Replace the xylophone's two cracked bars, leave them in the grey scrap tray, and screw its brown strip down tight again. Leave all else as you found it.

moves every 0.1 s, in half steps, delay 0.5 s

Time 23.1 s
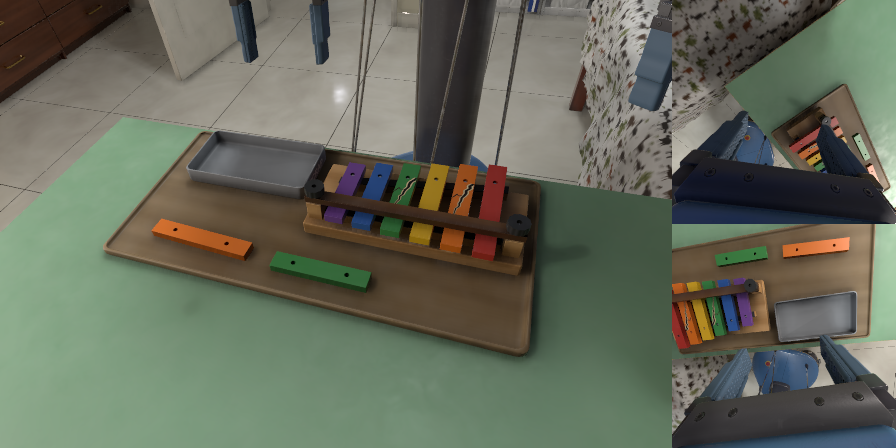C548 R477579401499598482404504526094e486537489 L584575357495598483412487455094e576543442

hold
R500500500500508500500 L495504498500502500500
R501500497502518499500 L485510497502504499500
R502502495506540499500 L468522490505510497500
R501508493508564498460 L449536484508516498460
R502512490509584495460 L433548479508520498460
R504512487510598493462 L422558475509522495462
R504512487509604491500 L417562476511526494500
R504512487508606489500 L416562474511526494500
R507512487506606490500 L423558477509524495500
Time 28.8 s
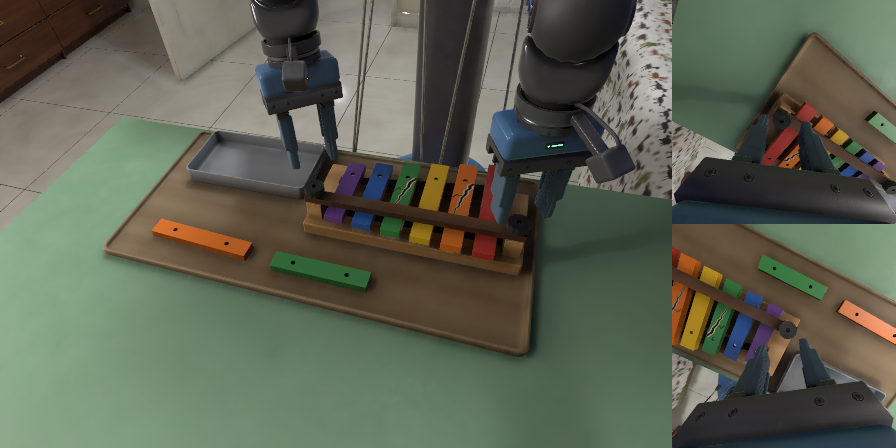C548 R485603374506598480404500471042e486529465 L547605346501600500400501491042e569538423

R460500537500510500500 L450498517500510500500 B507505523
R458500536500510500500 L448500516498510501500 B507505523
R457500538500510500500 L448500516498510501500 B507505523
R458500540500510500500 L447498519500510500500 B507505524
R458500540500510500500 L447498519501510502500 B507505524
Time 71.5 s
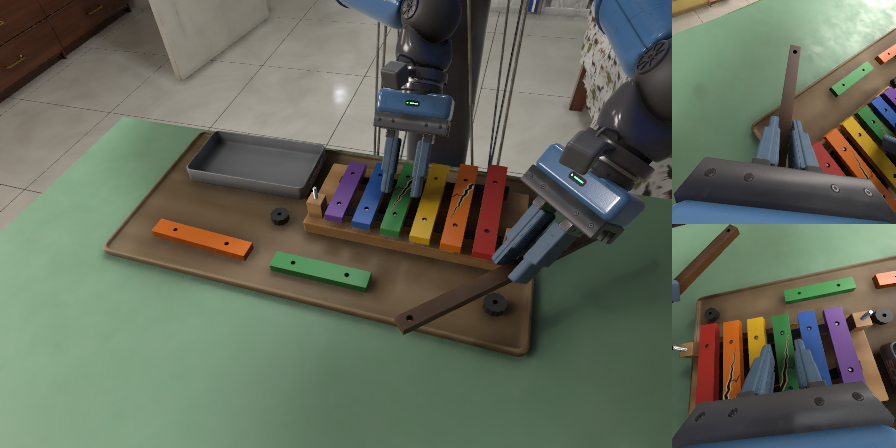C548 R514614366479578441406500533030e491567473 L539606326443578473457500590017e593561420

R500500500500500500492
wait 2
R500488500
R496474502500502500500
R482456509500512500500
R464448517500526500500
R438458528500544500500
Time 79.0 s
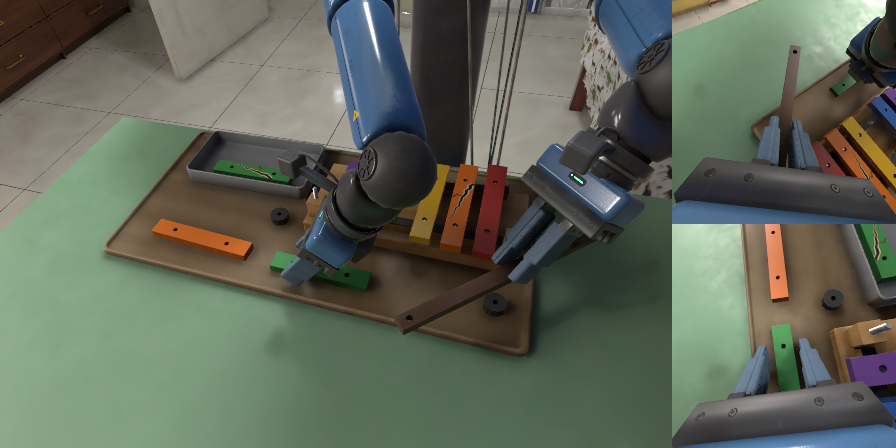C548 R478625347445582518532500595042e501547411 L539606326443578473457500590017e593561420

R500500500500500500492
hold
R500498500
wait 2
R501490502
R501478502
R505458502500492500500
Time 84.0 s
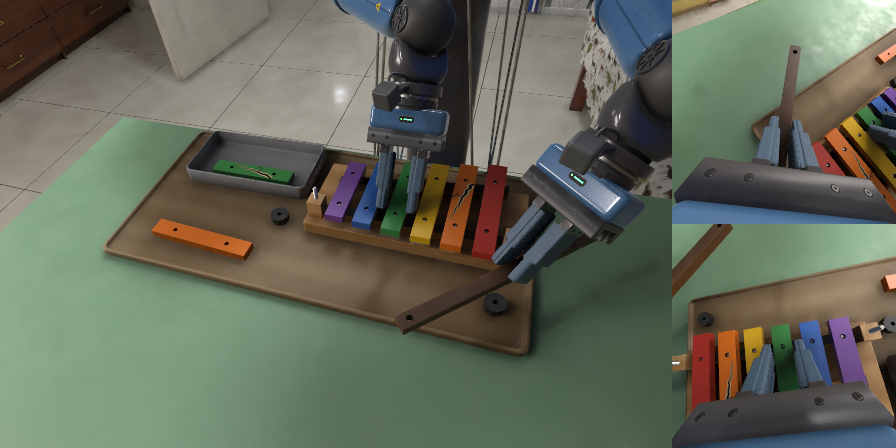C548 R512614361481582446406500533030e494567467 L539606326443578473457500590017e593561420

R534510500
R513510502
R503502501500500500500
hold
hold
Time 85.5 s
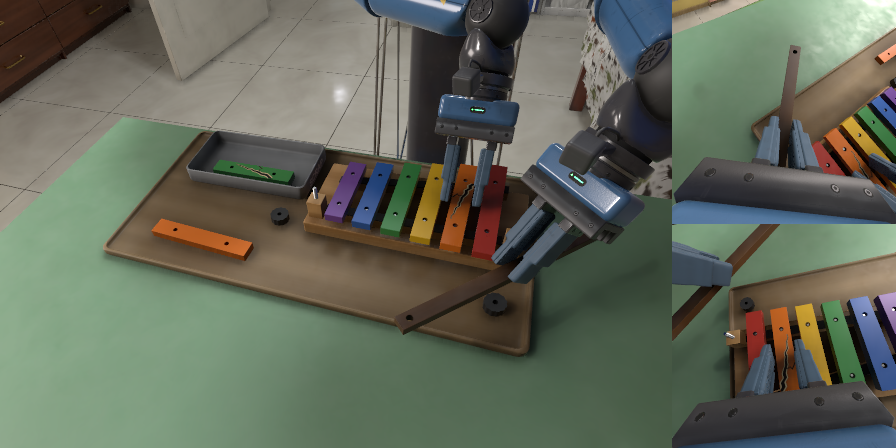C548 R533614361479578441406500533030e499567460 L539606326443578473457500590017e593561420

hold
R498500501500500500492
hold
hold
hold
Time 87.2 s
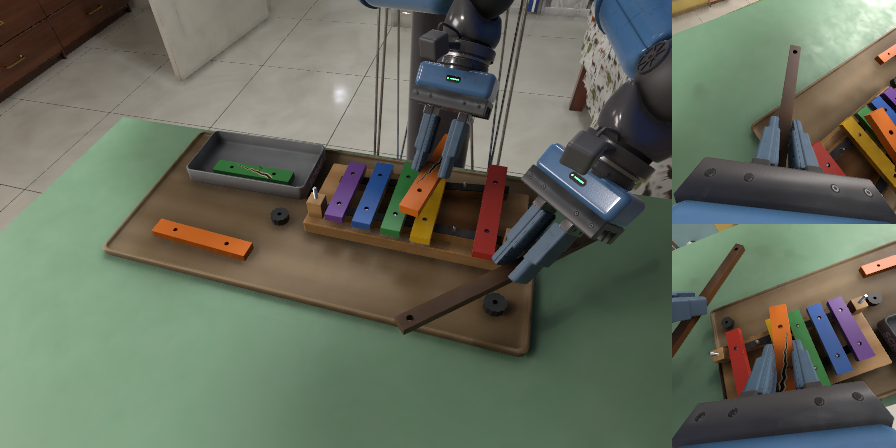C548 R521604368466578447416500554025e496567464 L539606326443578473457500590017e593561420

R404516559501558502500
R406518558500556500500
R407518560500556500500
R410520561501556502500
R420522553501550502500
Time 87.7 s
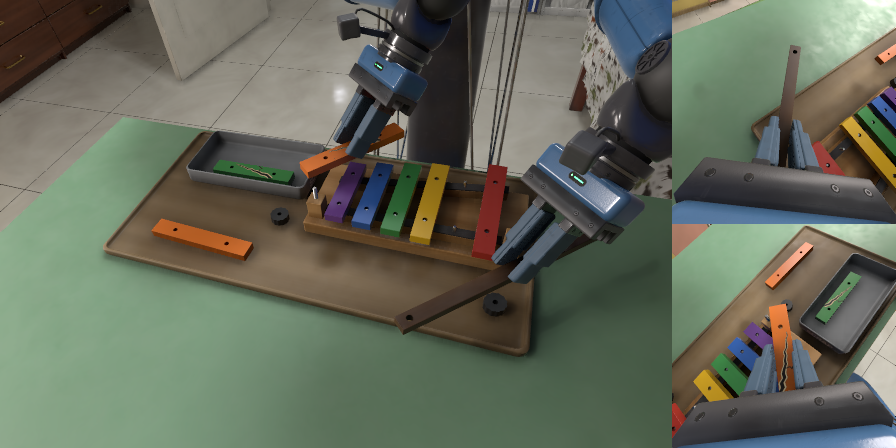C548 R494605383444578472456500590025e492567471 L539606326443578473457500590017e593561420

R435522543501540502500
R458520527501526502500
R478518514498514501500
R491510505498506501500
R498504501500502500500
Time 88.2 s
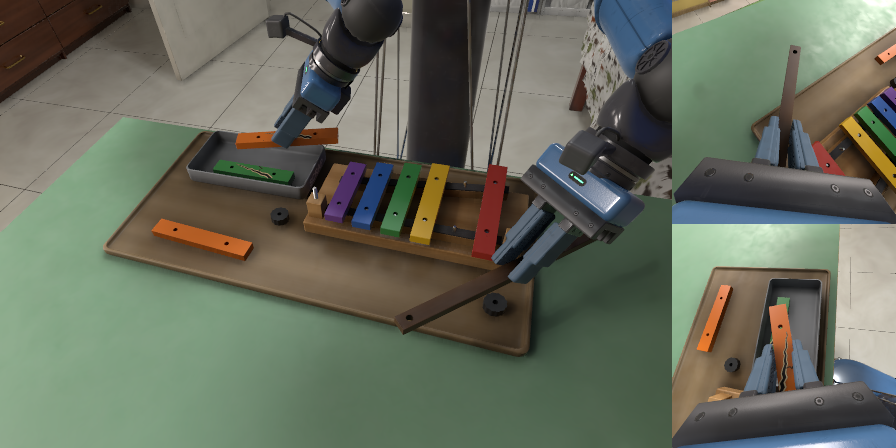C548 R468610400438578505509500600025e493567476 L539606326443578473457500590017e593561420

R500500500
hold
R500500500
R500508500
R500516500
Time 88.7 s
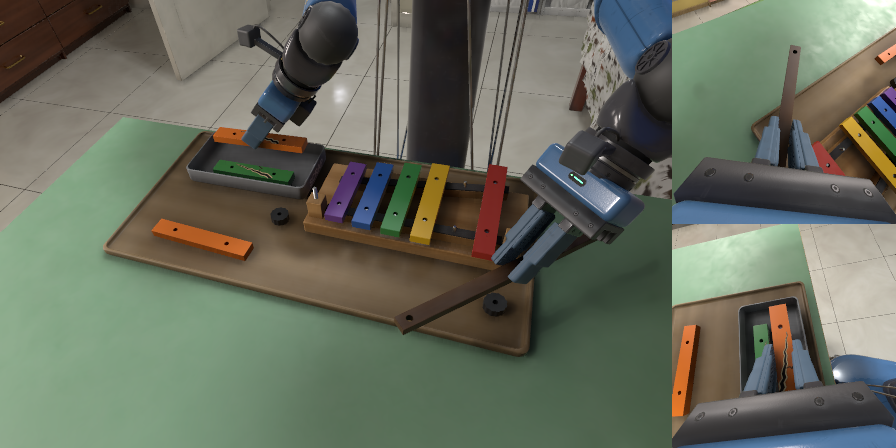C548 R458615407440578519531500595025e494567476 L539606326443578473457500590017e593561420

R500520500
R500522500
R501524502
R501524502
R500522500
R500516500500502500510
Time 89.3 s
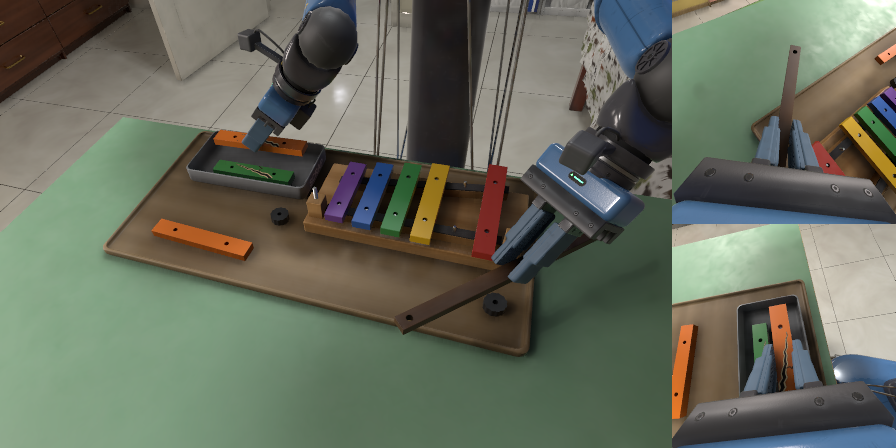C548 R458617407440578519531500595025e494567475 L539606326443578473457500590017e593561420

R500508500500502500505
R500502500
hold
hold
R500500500
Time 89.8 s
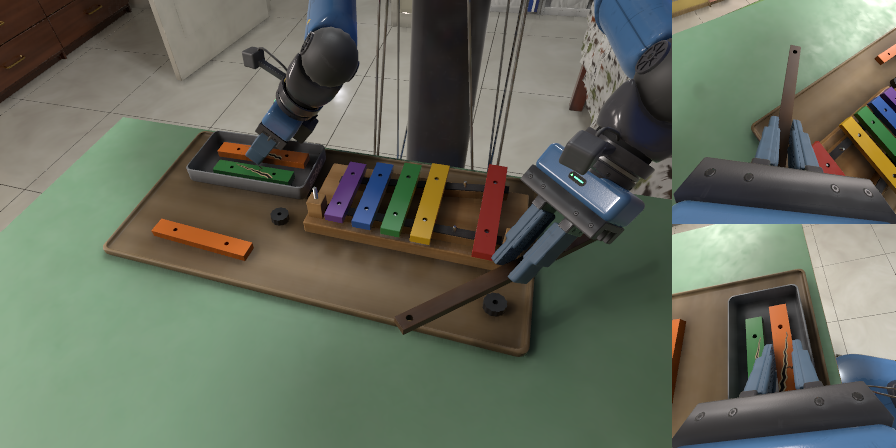C548 R458623407440578519531500595025e494567475 L539606326443578473457500590017e593561420

hold
hold
R500488500
R499478498
R493468483
R486462464
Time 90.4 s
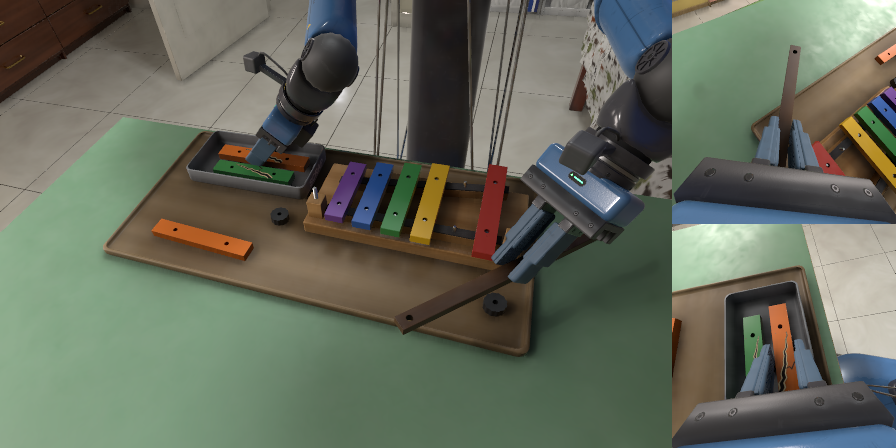C548 R458625407440578520532500595030e494567474 L539606326443578473457500590017e593561420

R475466439500502500500
R467478420500504500512
R463488409500504500500
R463492407
R461496408500504500500
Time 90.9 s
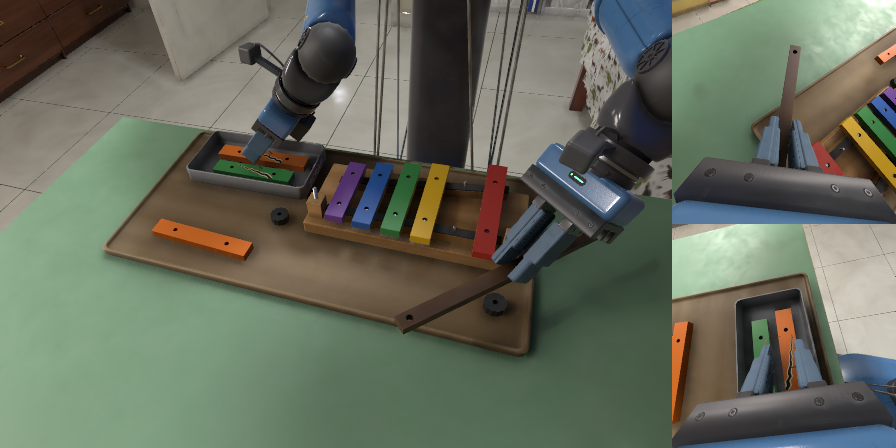C548 R457619404440578520532500595030e494567473 L539606326443578472457500590017e593561420

R463498411
R468502422498502501500
R475508434498502501500
R484512456
R491512478
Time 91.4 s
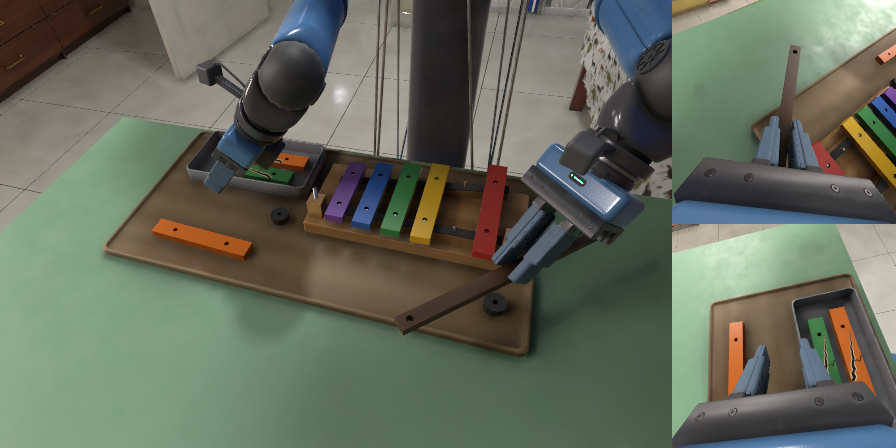C548 R447615381441578522535500594042e492566451 L539606326443578473457500590017e593561420

R496506493
hold
hold
hold
R500512500
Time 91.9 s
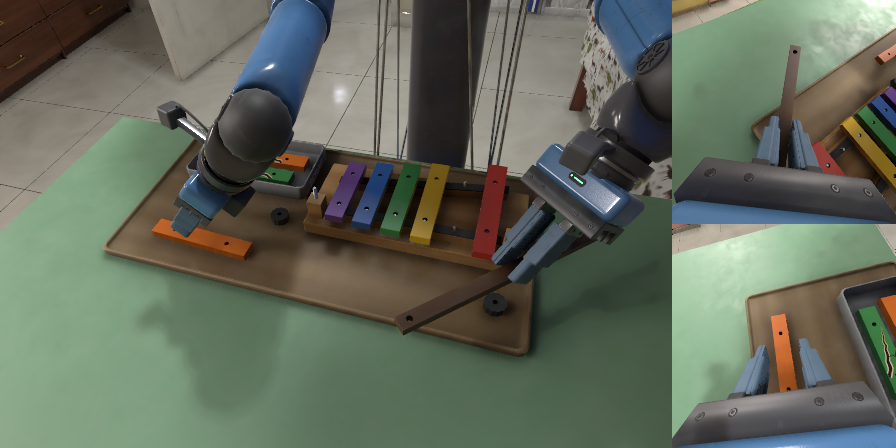C548 R440617364441578523537500593042e488558429 L539606326443578473457500590017e592561420

R500524500
R498526501
R498524501
R500522500
R500518500500500500477
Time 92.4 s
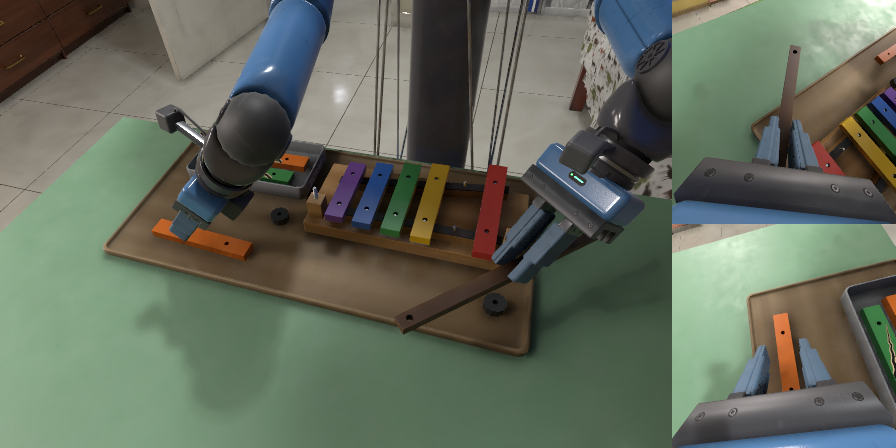C548 R439617363441578523537500593042e487558428 L539606326443578473457500590017e593561420

R500512500
hold
hold
hold
hold
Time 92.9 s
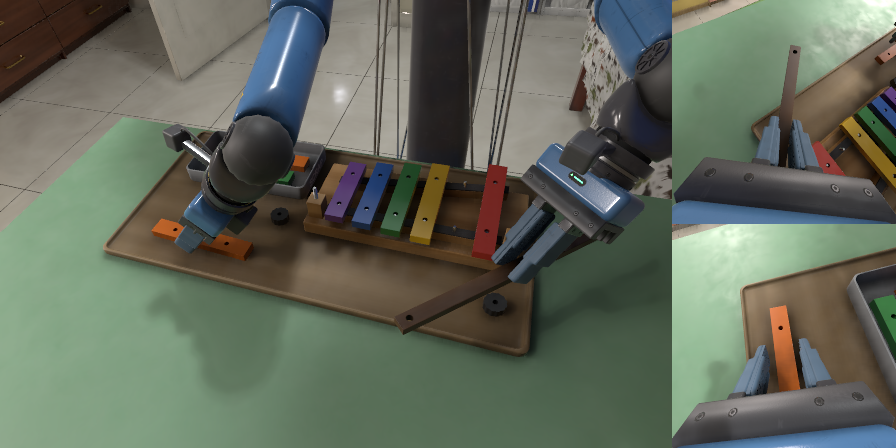C548 R439624363441578523537500593042e487557426 L539606326443578473457500590017e593561420

hold
hold
R500488500500500500492
R503472501
R512452501502494499500
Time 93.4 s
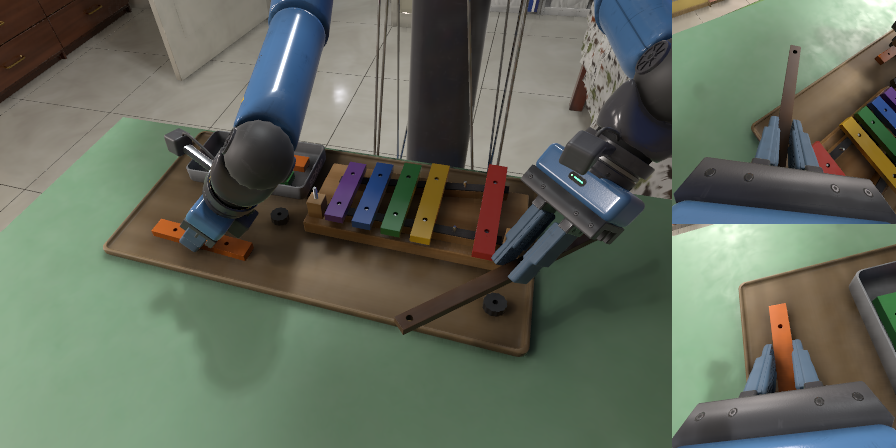C548 R439625363441578523537500593025e487557425 L539606326443578473457500590017e593561420

R524434499500488500500
R549430499500476500500
R574436500501462502500
R591450497501452502500
R600464497500448500500
R605476497500448500500
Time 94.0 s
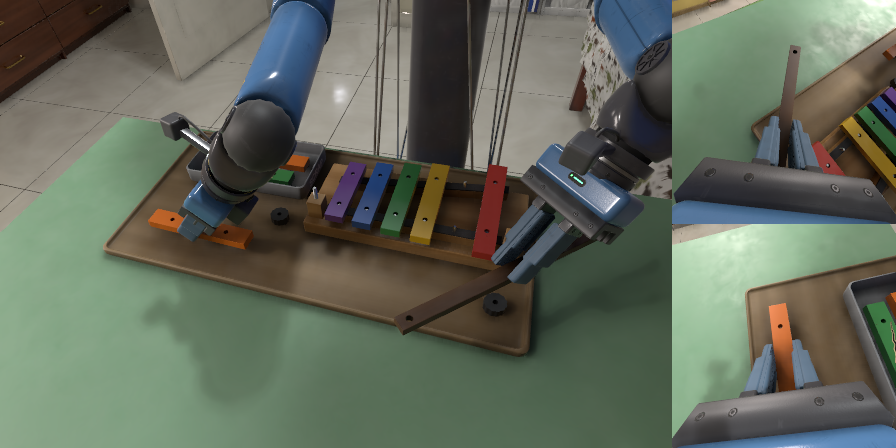C548 R441618363441578521533500594025e488558428 L539606326443578473457500590017e593561420

R609484497500446500500
R611488496500444500500
R611492496500444500500
R612496498502446499500
R614498497502444499500
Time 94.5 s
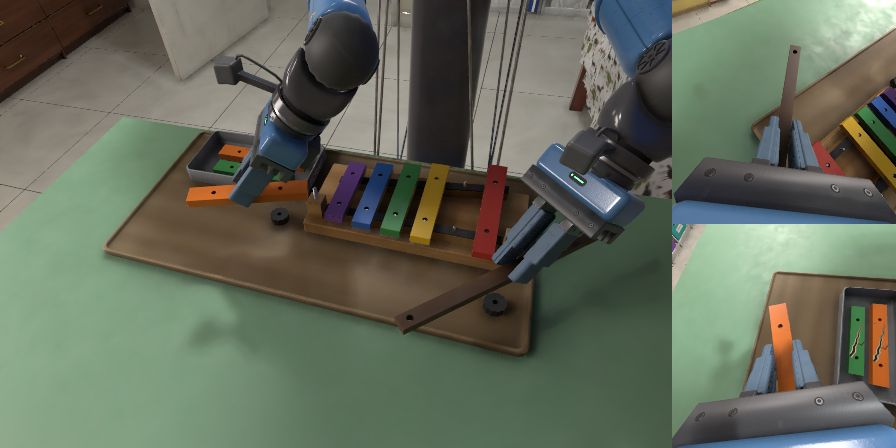C548 R464604362437578496494500600025e495564443 L539606326443578473457500590017e593561420

R615500496499444498500
R616504498499444498500
R617512500500444500500
R613520500500446500500
R598530501499454498500
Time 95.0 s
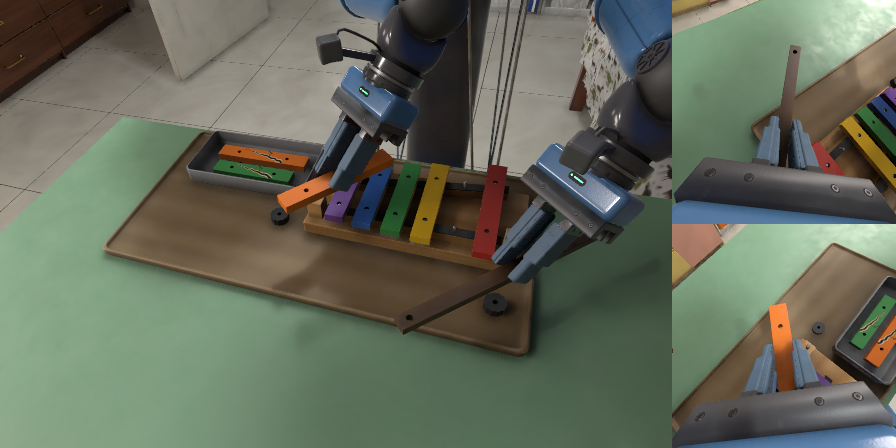C548 R494601361447578466445499584025e498566455 L539606326443578473457500590017e593561420

R577538500501464497500
R547536500501478497500
R522528500499490498500
R505516502
hold
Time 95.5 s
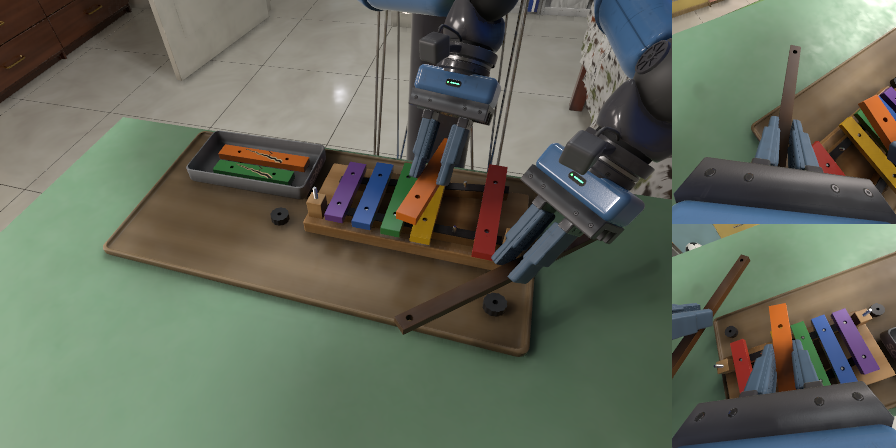C548 R525604361470577444411499546025e498567460 L539606326443578473457500590017e592561420

R500500500
hold
hold
R500508500
R499514498503498501500
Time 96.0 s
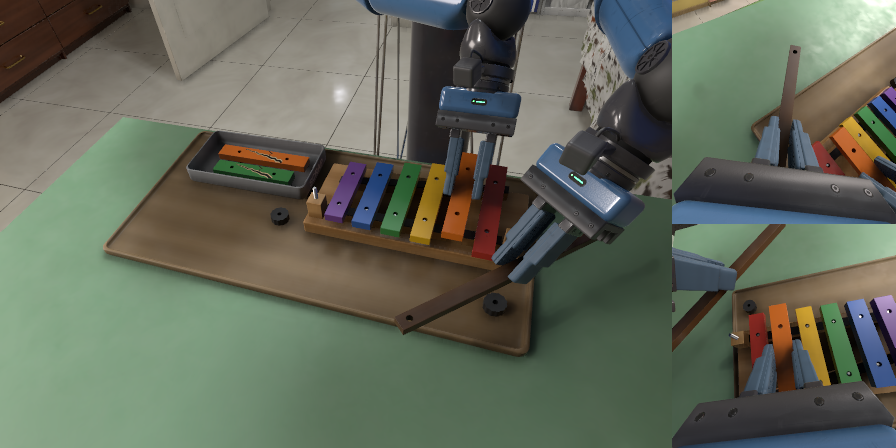C548 R533611361479578441406500533025e498567461 L539606326443578473457500590017e593561420

R499516498
R500514500500500500500
R500512500
R500512500
hold
hold
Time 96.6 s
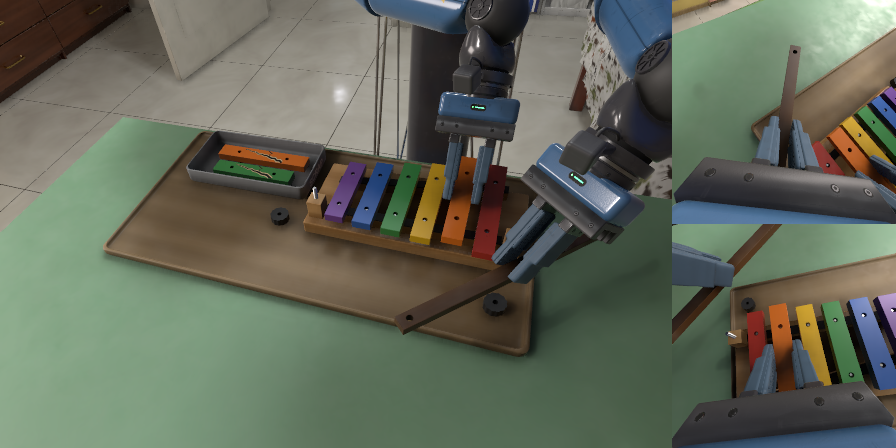C548 R533613361480578441405500532025e499567460 L539606326443578473457500590017e593561420

hold
R501500502500500500510
R501500502500500500505
hold
hold
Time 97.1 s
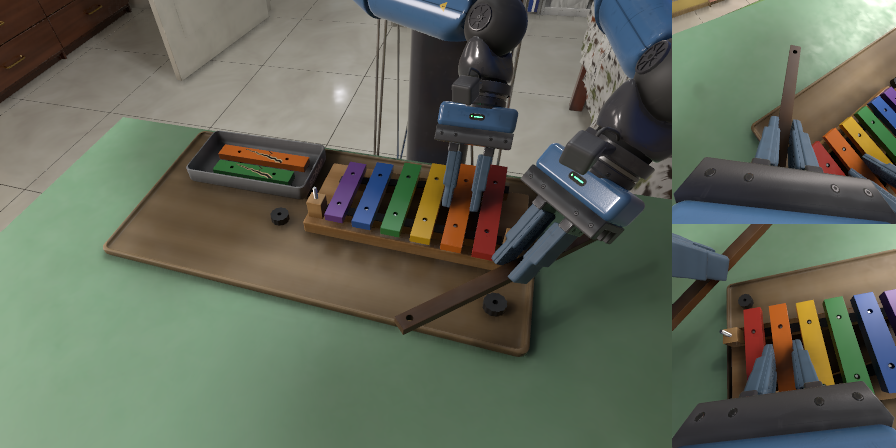C548 R533616361479578441405500533025e499567460 L539606326443578473457500590017e593561420

hold
hold
R500492500 L496498505500502500500
R500482500 L490496512500508500500
R487472509500498500500 L479496525500518500500
R466466527500492500500 L465496541500528500500
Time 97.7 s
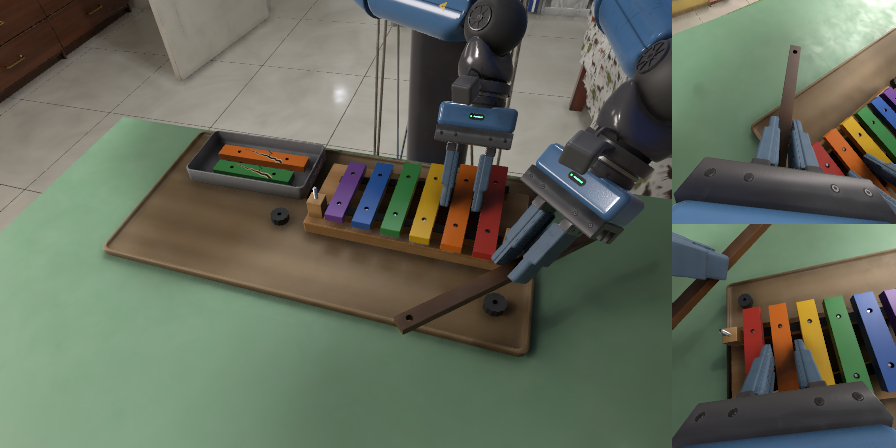C548 R533616361479578441406500533030e499567460 L539606326443578473457500590017e592561420

R444468543500488500500 L453494556500538500500
R427476559500484500500 L446494569500548500500
R419484565498482501500 L441492574500552500500
R415486567498482501500 L442492575500554500500
R420490562500482500500 L447496571502550499500
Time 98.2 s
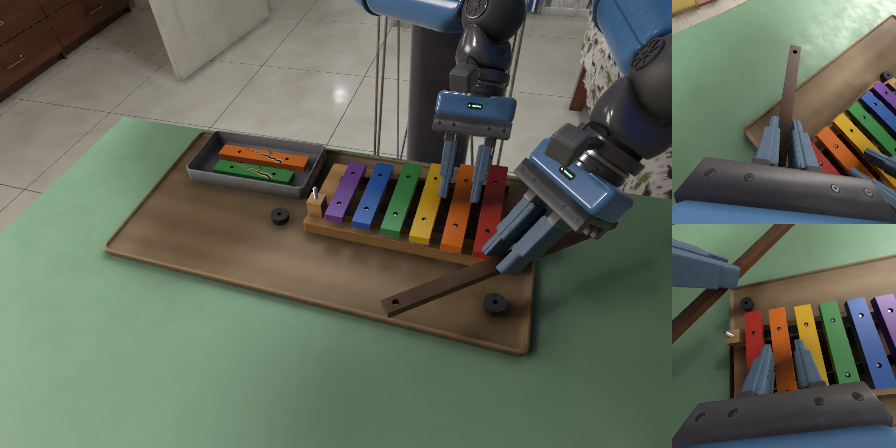C548 R532612362480578441405500531030e498567461 L536606330441578478466500594017e592561420

R429496555500484500500 L455502560503542501500
R447502541498488501500 L467506544501532502500
R468508526498492501500 L480510526500520500500
R484510513 L491510514500510500500
hold
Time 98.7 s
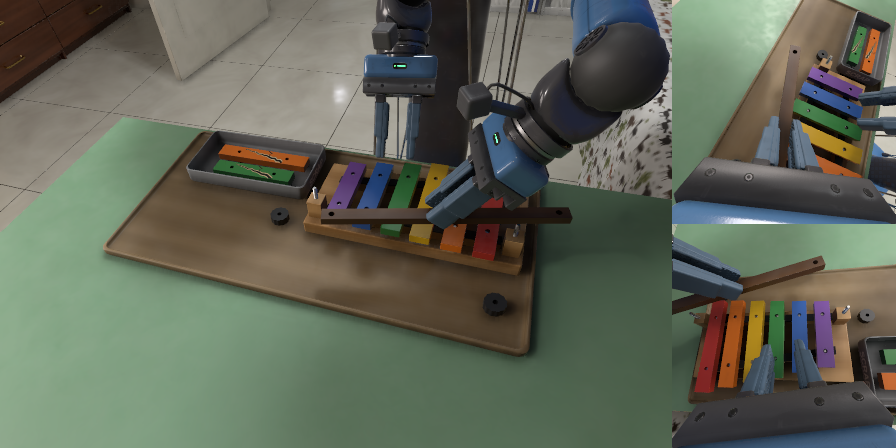C548 R511606379490578438401500515030e485565485 L521604349438578506511501599017e588560420

L500502500
hold
hold
L500504500
L500512500499500498500
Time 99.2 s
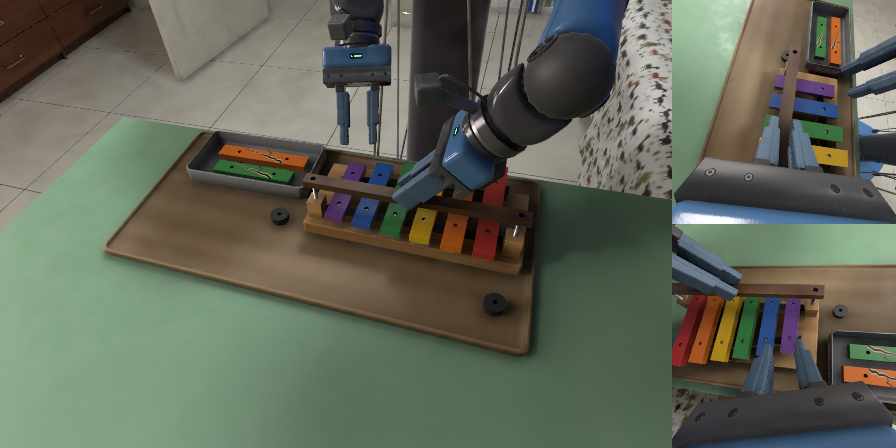C548 R500607387496578437400500507030e486560502 L514606358441578520533500594017e584559418

L500516500
L500514500
L500514500
L500516500
L500514500
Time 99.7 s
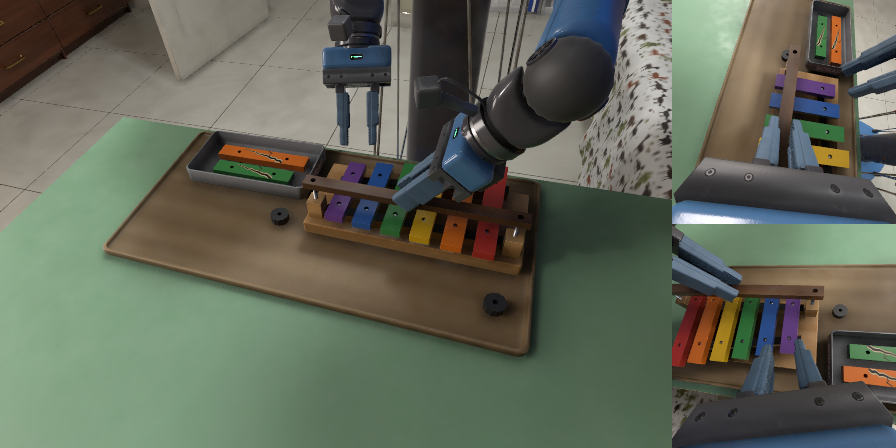C548 R500607387495578437400500507030e486560502 L514607358441578520533500595017e584559418

L500512500
hold
hold
L500500500500500500517
hold
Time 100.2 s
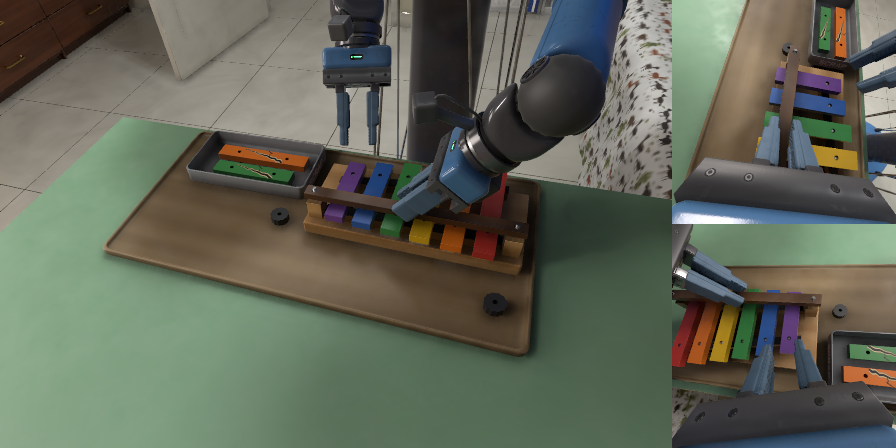C548 R500607387495578437400500507030e486560502 L514612358441578520533500594017e584559418

hold
hold
hold
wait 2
R491496496504504500500 L501490502
R478494489512510498500 L504478498499498498500
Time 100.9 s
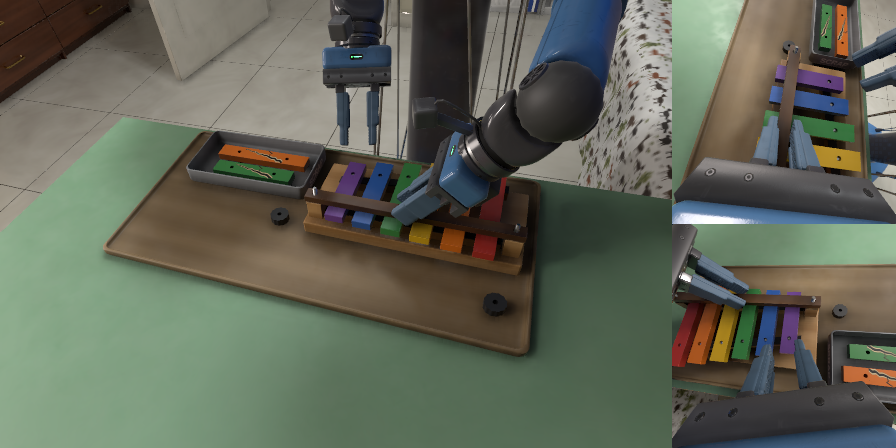C548 R500607387495578437400500507030e486560502 L514613358441578520533500595026e584559418

R459494478525518496500 L511472483497488490500
R442492467536528495510 L523472466497474481500
R427494459546536489500 L538482448496458471500
R418502455551540485500 L552496435497446459506
R417516453552540482500 L556506430499442455500
R424534458546538480500 L556510430504440455500
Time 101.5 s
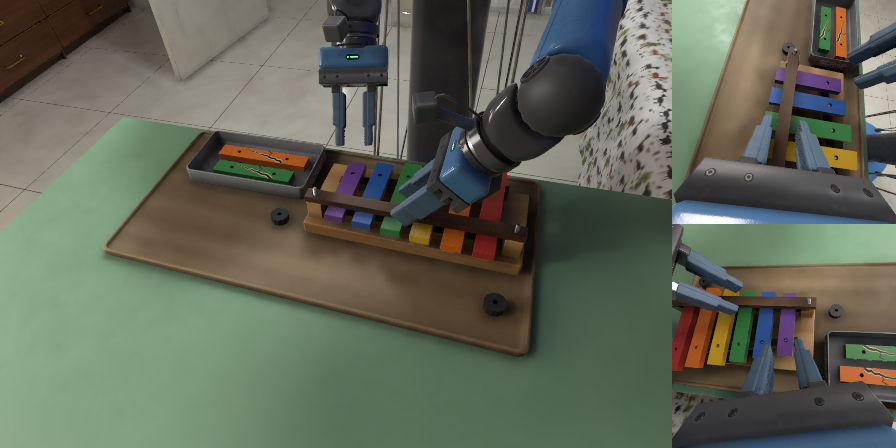C548 R498607386494580441401500511030e488561499 L514611358441579519532501595034e584559418

R444550471535528484500 L558520434509440457500
R468558483519516490500 L556530439513442460500
R485548492509508495500 L546542454513454468500
R496530497 L532548470511468478500
R500514500 L518542486505484488500
